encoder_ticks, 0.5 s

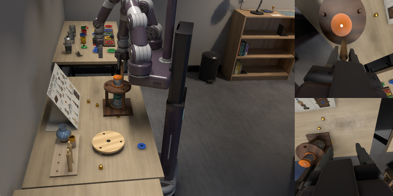R joints 5 24 26 100 -1 31 -29, 434 -225 312, -1 0 -100, 42 -91 0, 74. L joints -60 26 27 104 -1 23 126, 242 -118 279, 0 1 -100, 91 -42 0, 36. Torso joints 807. Base. Camera -211 1540 1103, 14 -84 -52, -98 -20 6
2106,2319,2344,3181,2042,2399,1715,74,1370,2348,2358,3226,2037,2310,3479,36,807,0,0,2048

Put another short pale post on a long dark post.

2106,2320,2343,3179,2041,2400,1715,74,1416,2208,2328,3317,2040,2388,3430,36,807,0,0,2048
